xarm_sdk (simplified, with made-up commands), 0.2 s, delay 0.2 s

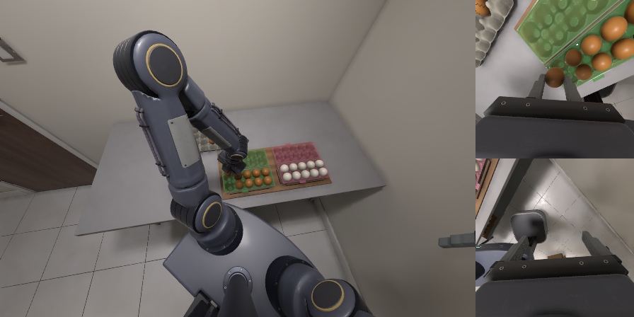R 326 -397 1156, 0 0 -100, 0 -100 0, 110. L 281 267 925, 1 22 -98, -3 -97 -22, 38. Base. Head 35 58. Camera 28 39 1568, 43 30 -85, 57 -82 0
right.set_servo_cartesian([326.0, -397.1, 1155.8, -179.9, 0.1, 0.0])
right.set_gripper_position(850)
left.set_servo_cartesian([280.6, 266.9, 924.6, -167.2, 0.0, -1.6])
left.set_gripper_position(291)
base.move(0.0, 0.0, 0.0)
head.move(35.0, 58.0)

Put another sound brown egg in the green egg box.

right.set_servo_cartesian([325.9, -397.0, 1155.8, -179.9, 0.0, 0.0])
left.set_servo_cartesian([280.5, 267.6, 916.6, -167.2, 0.0, -1.6])
left.set_gripper_position(272)
base.move(0.1, 0.0, 0.0)
